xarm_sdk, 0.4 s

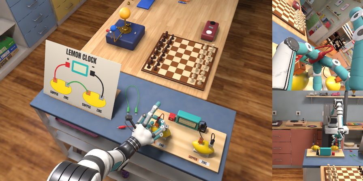R 743 -18 148, 95 -33 0, -32 -94 -11, 9, tips 0 -12 132, 90 -29 145, 8 9 133, -8 10 133, -89 -29 145. Base. Camera 239 -140 1008, 55 26 -79, 42 -91 0
arm.set_servo_cartesian([742.7, -18.3, 147.9, -90.3, -83.5, -108.7])
arm.set_gripper_position(46)
arm.move_thumb(0.0, -12.4, 131.9)
arm.move_index(89.7, -28.6, 144.6)
arm.move_middle(7.6, 9.4, 132.9)
arm.move_ring(-7.7, 9.7, 133.1)
arm.move_little(-89.0, -29.2, 144.7)
base.move(0.0, 0.0, 0.0)

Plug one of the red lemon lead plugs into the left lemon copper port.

arm.set_servo_cartesian([744.3, -17.5, 140.7, -90.6, -83.9, -108.5])
arm.set_gripper_position(0)
arm.move_thumb(0.0, 3.7, 116.2)
arm.move_index(89.5, -28.6, 144.7)
arm.move_middle(8.6, -5.0, 124.2)
arm.move_ring(-9.4, -2.9, 126.4)
arm.move_little(-89.0, -29.3, 144.6)
base.move(0.0, 0.1, 0.0)
